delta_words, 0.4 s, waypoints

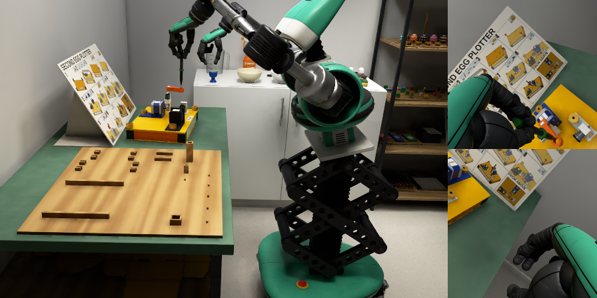R -44 326 1729, 0 100 0, -99 0 -11, 26, tips 15 26 124, 23 67 126, 6 67 125, -10 41 66, -22 39 60. L -136 257 1473, -4 100 3, 93 4 -36, 0, tips 14 -37 125, 23 -51 126, 6 -54 125, -10 -43 56, -22 -42 51. Base. Camera 1378, 1 38 92, 100 -3 0

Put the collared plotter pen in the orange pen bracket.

R right 0 open 1t501500500i500500500m500500499r500500500l500500500 L right 2 down 8 near 1 tipleft 1 close 1t501489497i499505498m500506497r500500500l500500500 B500500500
